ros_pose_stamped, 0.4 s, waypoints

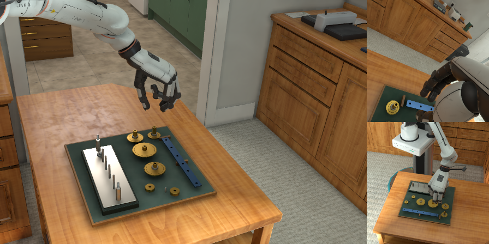R 557 579 167, -1 -1 -100, 100 6 -1, 29, tips 22 40 177, 34 90 178, 9 90 178, -14 57 94, -30 56 84. Base. Camera 506 -515 792, 11 84 -53, 99 -9 7
pose: {position: {x: 0.5572, y: 0.5788, z: 0.1667}, orientation: {x: -0.686, y: -0.727, z: 0.007, w: 0.001}}
gripper: {position: 0.0287}
thumb: {thumb_x: 0.0217, thumb_y: 0.0404, thumb_z: 0.1767}
index: {index_x: 0.0336, index_y: 0.0904, index_z: 0.1780}
middle: {middle_x: 0.0090, middle_y: 0.0903, middle_z: 0.1779}
ring: {ring_x: -0.0140, ring_y: 0.0569, ring_z: 0.0941}
little: {little_x: -0.0301, little_y: 0.0556, little_z: 0.0845}
base: {forward: 0.0000, left: 0.0000, turn_left: 0.000}

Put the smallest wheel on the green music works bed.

pose: {position: {x: 0.5634, y: 0.6197, z: 0.1054}, orientation: {x: -0.682, y: -0.731, z: 0.001, w: 0.003}}
gripper: {position: 0.0268}
thumb: {thumb_x: 0.0218, thumb_y: 0.0425, thumb_z: 0.1766}
index: {index_x: 0.0335, index_y: 0.0910, index_z: 0.1779}
middle: {middle_x: 0.0090, middle_y: 0.0910, middle_z: 0.1778}
ring: {ring_x: -0.0139, ring_y: 0.0573, ring_z: 0.0938}
little: {little_x: -0.0295, little_y: 0.0556, little_z: 0.0847}
base: {forward: 0.0001, left: 0.0000, turn_left: 0.000}
